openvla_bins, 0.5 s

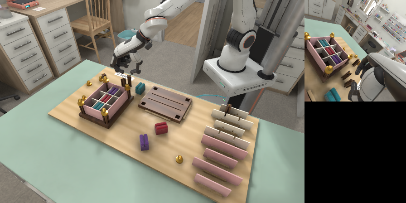R -122 -137 913, -1 72 70, -99 -9 8, 14, tips 24 41 154, 24 92 156, 9 62 105, -14 57 93, -30 56 84. Camera 632, 1 -71 -70

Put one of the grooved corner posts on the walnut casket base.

132 138 135 128 123 123 27 128 128 128 128 128 128 128 128 128 128 128 128 128 128 128
